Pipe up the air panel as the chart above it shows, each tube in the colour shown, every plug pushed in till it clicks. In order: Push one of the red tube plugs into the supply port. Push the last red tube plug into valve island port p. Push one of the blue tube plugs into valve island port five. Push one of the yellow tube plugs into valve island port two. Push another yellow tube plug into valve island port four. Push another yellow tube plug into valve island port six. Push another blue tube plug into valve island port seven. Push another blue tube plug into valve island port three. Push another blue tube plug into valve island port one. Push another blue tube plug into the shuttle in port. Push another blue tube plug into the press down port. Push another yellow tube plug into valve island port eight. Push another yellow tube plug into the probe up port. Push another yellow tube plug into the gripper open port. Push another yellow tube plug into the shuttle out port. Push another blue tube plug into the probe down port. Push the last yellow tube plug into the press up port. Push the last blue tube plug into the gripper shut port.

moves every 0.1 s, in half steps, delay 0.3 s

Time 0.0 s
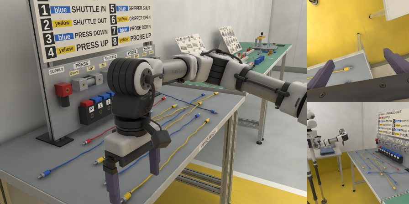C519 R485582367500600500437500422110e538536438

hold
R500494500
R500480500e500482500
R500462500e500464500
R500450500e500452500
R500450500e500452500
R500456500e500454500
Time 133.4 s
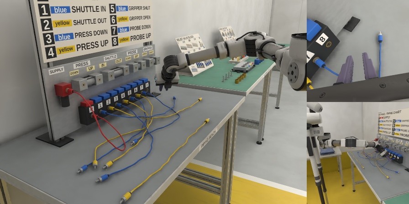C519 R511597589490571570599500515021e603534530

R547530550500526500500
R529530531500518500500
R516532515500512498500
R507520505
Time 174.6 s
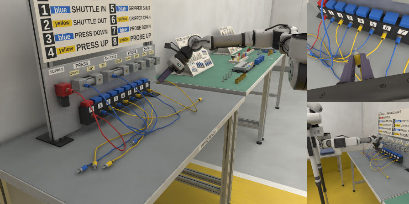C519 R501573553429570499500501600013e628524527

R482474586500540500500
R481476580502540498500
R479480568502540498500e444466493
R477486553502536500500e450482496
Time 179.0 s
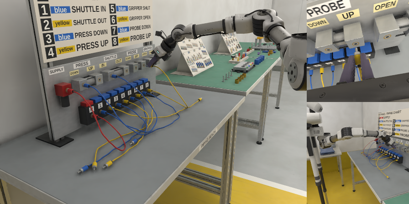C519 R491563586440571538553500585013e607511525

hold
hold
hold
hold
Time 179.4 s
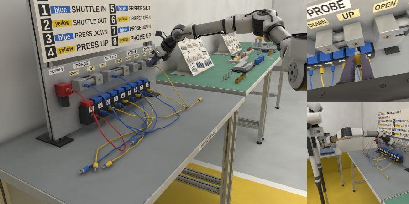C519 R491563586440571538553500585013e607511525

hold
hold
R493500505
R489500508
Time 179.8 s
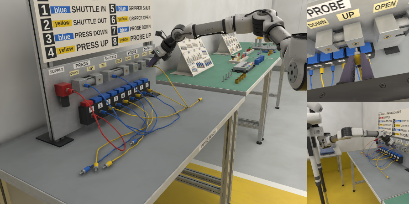C519 R491563586440571538553500585013e607511525

R486502510
R486500512
R484500510
R484500510
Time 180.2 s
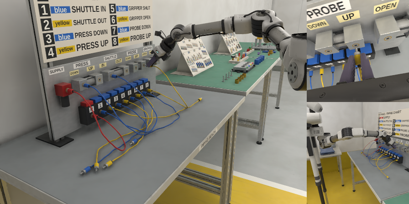C519 R489564587440571538553500585013e605513526

R482500511
R480500513
hold
hold
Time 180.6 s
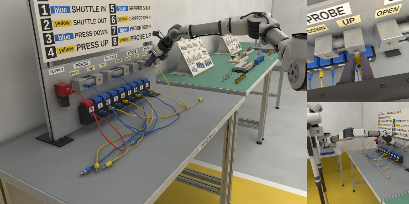C519 R487564589440571537553500585013e601514526

R495500503
R502500500
R502500498
R502500498
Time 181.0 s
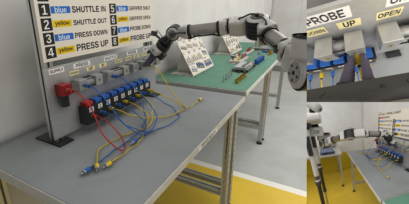C519 R486564589441572537554500584013e600515526

hold
hold
hold
hold
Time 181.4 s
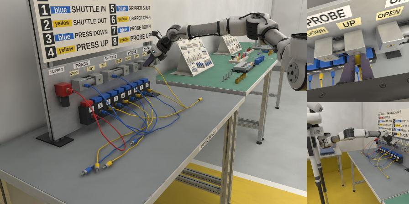C519 R486564589440570538554500584013e601514526

hold
hold
hold
hold
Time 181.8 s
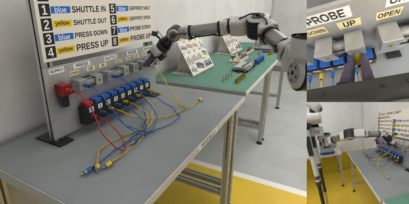C519 R486564589440570538554500584013e601514526

hold
hold
hold
hold
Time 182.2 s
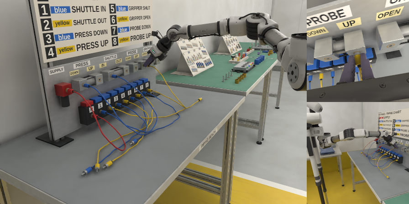C519 R486564589440570538554500584013e601514526

hold
hold
hold
hold
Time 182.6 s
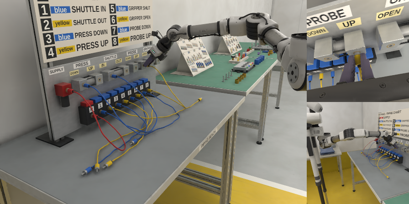C519 R486564589440570538554500584013e601514526

hold
hold
hold
R502500498500500500514
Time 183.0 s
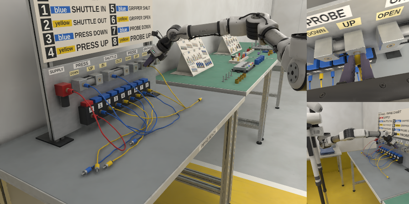C519 R486564589440570538554500584013e601514526

R502500498500500500508
hold
hold
hold
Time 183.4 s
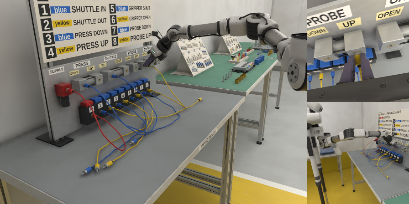C519 R486564589440570538554500584013e601514526

hold
R500500500
hold
hold
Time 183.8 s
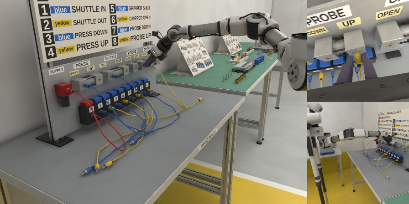C519 R487564589440570538554500584021e602514526

hold
hold
hold
hold
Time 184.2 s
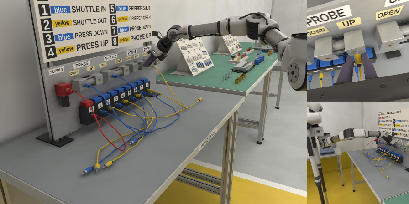C519 R486564589440570538554500584021e602514526

hold
hold
hold
R511484494500500500504
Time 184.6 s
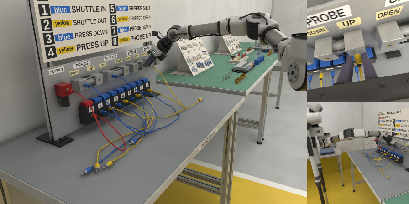C519 R486564589440570538554500584021e602514526

R521468483
R525458457500494500500e545484497
R520464428500488500500e554502503
R509480408500482500500e552512504
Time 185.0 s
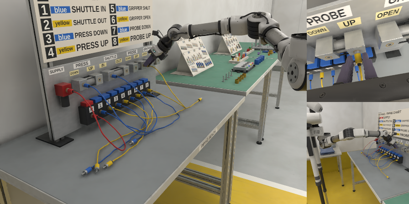C519 R488561588440570538554500584021e604512525

R494496398500476500500
R485510392500474498500
R483518390498474500500
R481522390498474500500
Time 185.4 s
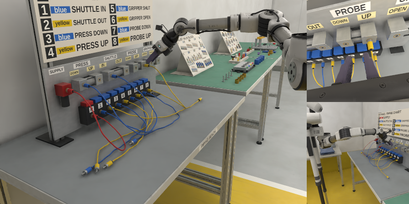C519 R491556571436570531544500590025e614512526

R483526394498474500500
R480528396500474500500
R478530395500474500500
R478532395500474500500
